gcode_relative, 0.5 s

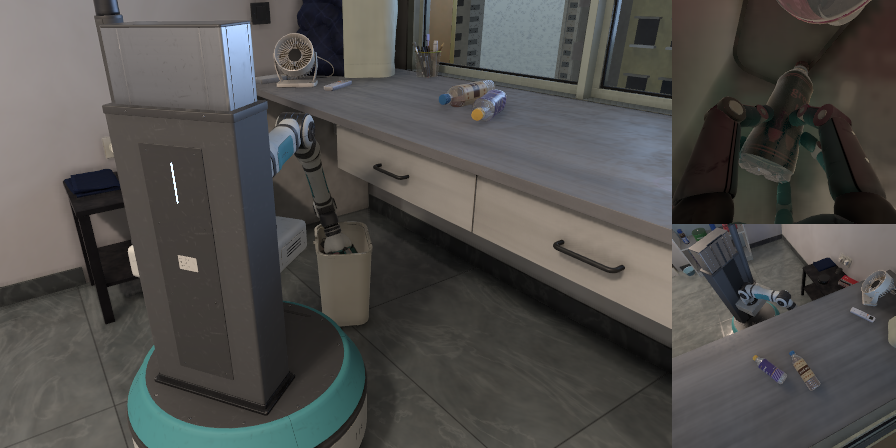R 592 -37 180, -21 -40 -89, 8 -92 39, 59, tips 0 -33 146, 23 -8 146, 16 24 148, -30 41 146, -51 -18 146. Camera -900 -656 1111, 83 37 -41, 39 -92 -3

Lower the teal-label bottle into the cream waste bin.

G91 G1 X0.0 Y0.0 Z0.0 A0.0 B0.0 C0.0 S68.1
M100 (thumb) 0.0 -5.7 0.2
M100 (index) 7.9 -2.2 0.1
M100 (middle) 4.3 6.8 -0.5
M100 (ring) -4.4 5.3 -0.8
M100 (little) -7.7 -2.3 0.0
